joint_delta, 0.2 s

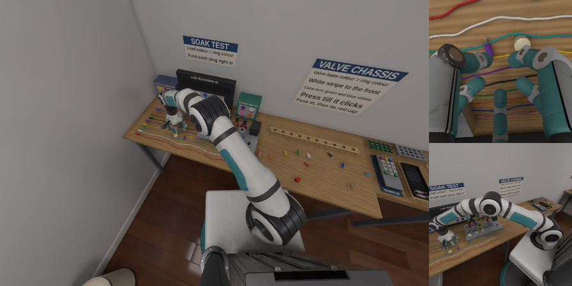R joints -37 59 61 0 60 29, 616 417 115, 0 0 -100, 99 14 0, 41, tips 0 -29 146, 27 -9 147, 17 23 146, -17 23 146, -27 -9 147. Torso joints 724. Base. Camera 13 189 857, 55 -1 -84, -2 -100 0

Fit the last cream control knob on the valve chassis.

R481548440500506474500t500500500i500500500m500500500r500500500l500500500 B500500500
